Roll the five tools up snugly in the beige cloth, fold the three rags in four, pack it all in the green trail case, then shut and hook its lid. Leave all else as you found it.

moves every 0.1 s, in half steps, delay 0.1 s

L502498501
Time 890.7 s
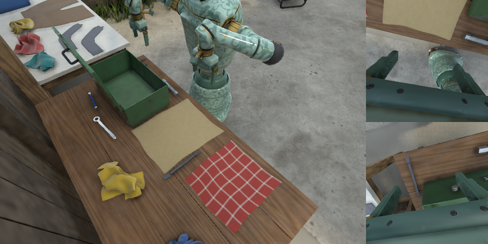C554 R437669518500600500563500422110e420616589 L520659429499600499437500578110e589629428

hold
R502498501 B502500500
B505501500
B508501500
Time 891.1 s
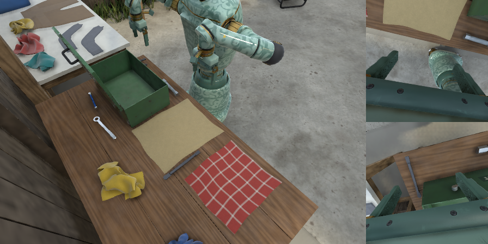C554 R437669518500600500563500422110e419617589 L520659428499600499437500578110e589629428

B510501500
L499500502 B512502500
B514502500
B516502500
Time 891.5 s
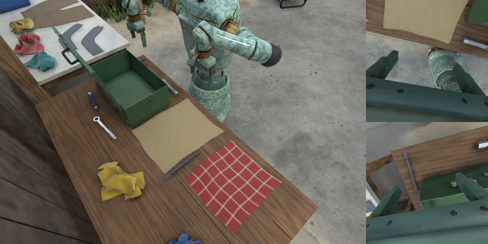C554 R433669515500600500563500422110e417616586 L517659425499600499437500578110e586629425

B517503500
B519503500
B521503500
B522503500
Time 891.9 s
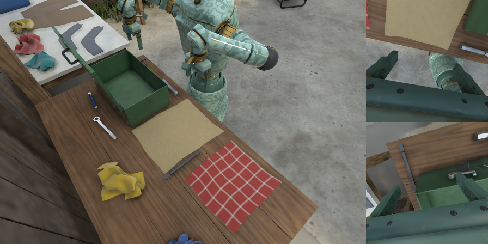C554 R428669509500600500563500422110e412616580 L512659419499600499437500578110e581629419

B523503500
B524504500
B524504500
B525503500
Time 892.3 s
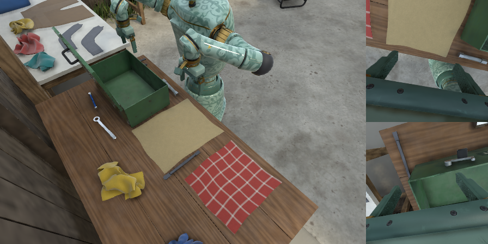C554 R421669501500600500563500422110e405616573 L505659412499600499437500578110e575629412

B525503500
R499500502 B524504500
B524504500
B523503501
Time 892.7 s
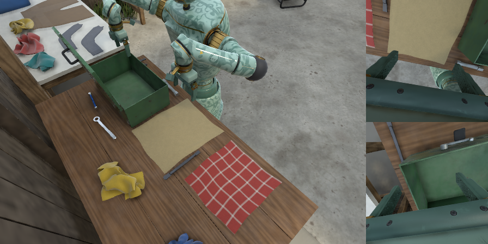C554 R414669494500600500563500422110e398616565 L497659404499600500437500578110e567629404

B522503501
B521503500
B519503500
B517503500
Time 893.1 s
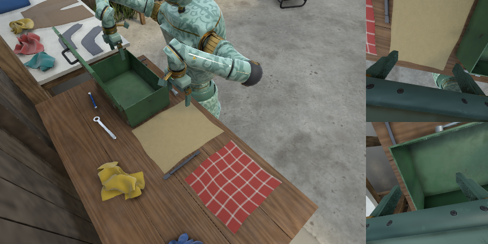C554 R408669486500600501563500422110e391616558 L491659397499600500437500578110e561629397

L502498501 B516502500
B514502500
B512502500
B510501500
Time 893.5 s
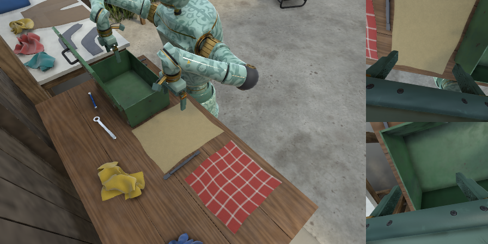C554 R403669482500600501563500422110e386616553 L487659392499600500437500578110e556629392

B507501500
B505501500
hold
hold
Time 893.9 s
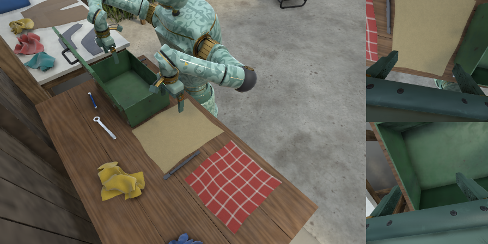C554 R401669479500600501563500422110e384616550 L485659390499600500437500578110e554629390

hold
hold
hold
R483492516499508497460 L487500491502492501460
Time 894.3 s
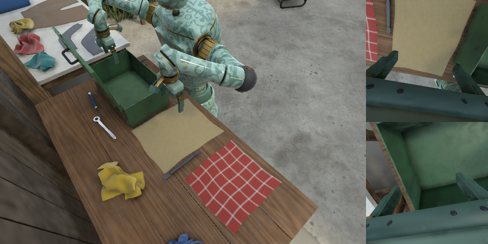C554 R401669479500600500563500422110e384616550 L485659390499600500437500578110e554629390

R463486533496518494460 L473500482506482501460
R444482548496526491460 L460502473511474501460
R434482551496530491466 L451504468511468501460
R432482551496534491500 L449506468510466503468
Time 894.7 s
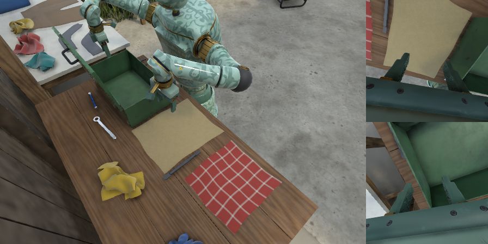C554 R392666487505600498551496414044e383618559 L478660385499600505427495568053e549628389

R432484546496534489500 L448506469512466504500
R436488537496534489500 L449508472512466504500
R441492528496534489500 L448512474512464504500
R449494517496534491500 L449512476512464504500
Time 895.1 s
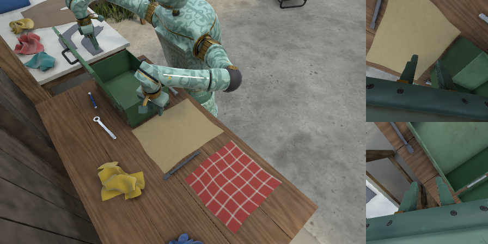C554 R378663495512599492527489404036e383621570 L467661379495599514412489546036e540626387

R454496506496534491500 L448514478510466503500
R460498495496532487500 L449516481510466503500
R464500486497530485500 L451516482512464504500
R464504477499530484500 L453518483512464504500
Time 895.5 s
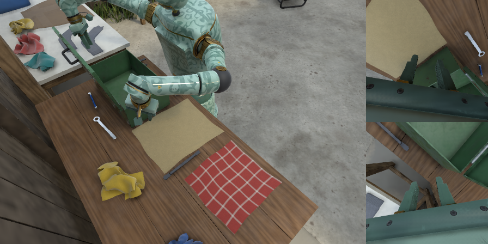C554 R368663496518597485502485401036e383624572 L456665375489597521403485521036e530627387

R463508472500530482500 L454518485512466504500
R459514470500530482500 L452520489512466504500
R457516469500530482500 L452520489512466504500
R458520468500530482500 L455520491510464503500
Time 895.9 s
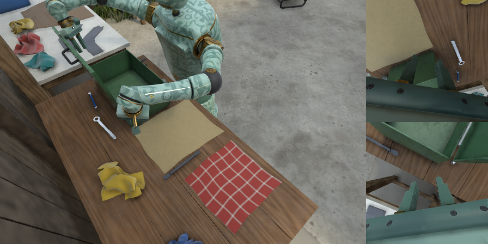C554 R360665490528594481478487403036e381626564 L445669371481595526402482494036e522628387

R459522466498530481500 L455522495510464503500
R461526467498530481500 L453526499513466502500e470530498
R464528468500530482500 L451530504516468499500e464544500
R468532470500528482500 L448540514517468497500e462546501
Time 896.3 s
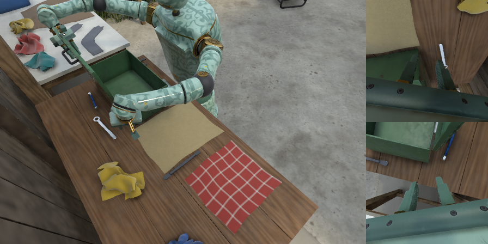C554 R351670483536589473455492411036e379630553 L435674371474592529407483468036e515632387

R478534469500526482500 L444544523517468497500e464544504
R492546458502524483500 L441550528517468497500e463544506
R507558445503522481500 L439554532517468497500e462540508
R520566438504520484500 L441554533516470499500
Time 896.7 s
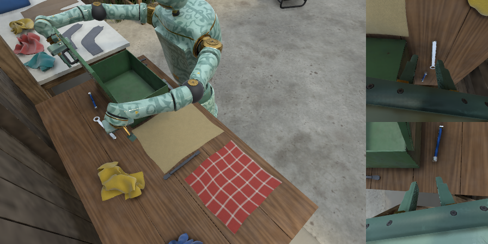C554 R347679475543584467439501421036e379637541 L423684375469588535417492445036e506642388

R525566438503516486500 L448548532513474500500
R524554447502514487500 L459538528510480498500
R521542459502510492500 L469528520507484499500
R511522479500506496500 L485514512
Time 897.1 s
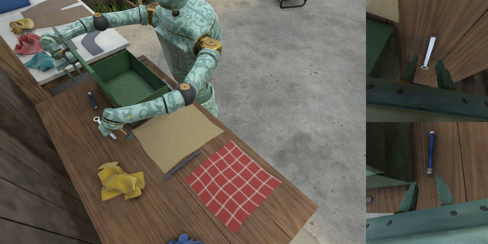C554 R352693462548580464431510429036e381646530 L412694382464585537428500431036e499648390

R505506494
hold
hold
L500498500
